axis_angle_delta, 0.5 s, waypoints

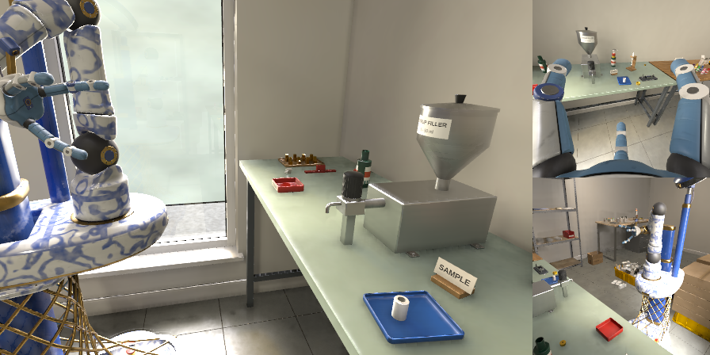R 60 -274 341, 86 -51 -7, -48 -77 -42, 142, tips 0 -82 147, 71 41 147, -71 41 147. Base. Camera 118 -906 396, 42 86 -30, 90 -43 2

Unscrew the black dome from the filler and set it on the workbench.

position: 0.1 -0.2 -0.1; rotation: 0.83 0.46 0.30 0.1
base: 6.6 -10.1 0.1
